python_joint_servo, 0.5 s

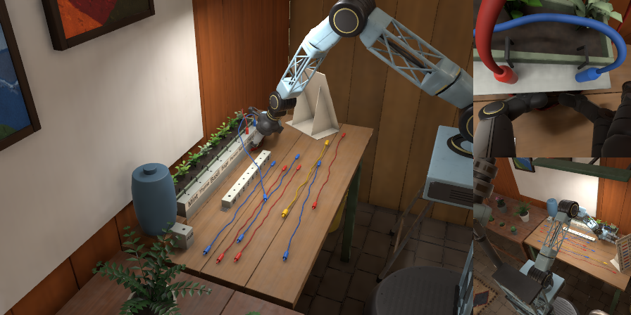R joints -3 52 -14 99 32 0 57, 870 -150 821, 48 -22 -85, -8 -97 21, 18, tips 0 -20 156, 30 124 157, 0 21 160, -30 125 157. Torso joints 509. Base. Camera 168 1403 1750, 40 -76 -51, -90 -44 -3
arm.servo_j([-0.051, 0.905, -0.248, 1.728, 0.551, -0.004, 0.993])
arm.gripper.move(0.018)
arm.move_thumb(0.000, -0.020, 0.156)
arm.move_index(0.030, 0.124, 0.157)
arm.move_middle(0.000, 0.021, 0.160)
arm.move_ring(-0.030, 0.125, 0.157)
torso.move(0.509)
base.move(0.000, 0.000, 0.000)

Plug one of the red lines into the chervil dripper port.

arm.servo_j([0.015, 0.865, -0.177, 1.855, 0.512, -0.117, 0.970])
arm.gripper.move(0.022)
arm.move_thumb(0.000, -0.024, 0.159)
torso.move(0.508)
